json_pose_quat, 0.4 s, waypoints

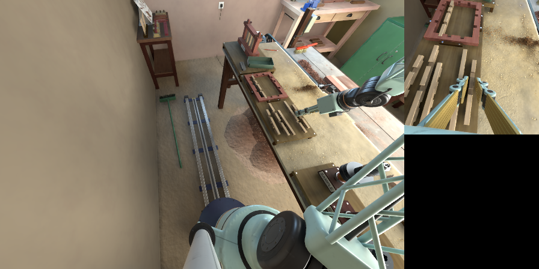R 756 -195 33, 40 21 -89, 47 -88 0, 24. Base. Camera 44 231 688, 49 16 -86, 31 -95 0
{"arm": {"position": [0.756, -0.195, 0.033], "rotation": [0.057, -0.944, -0.235, -0.226], "gripper": 0.024}, "base": [0.000, 0.000, 0.000]}

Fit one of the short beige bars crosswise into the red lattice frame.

{"arm": {"rotation": [0.056, -0.944, -0.235, -0.223], "gripper": 0.000}}
